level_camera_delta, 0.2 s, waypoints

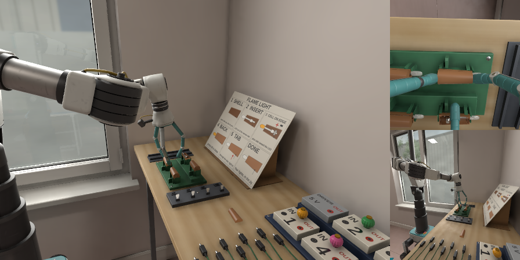R -93 438 934, 15 99 6, 12 -8 99, 54, tips 0 -35 199, 30 19 200, -25 15 199. Base. Camera 492, 0 33 95, 100 0 0

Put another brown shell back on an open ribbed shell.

R500501500500500500497t500500500i499499500m500500500 B500500500
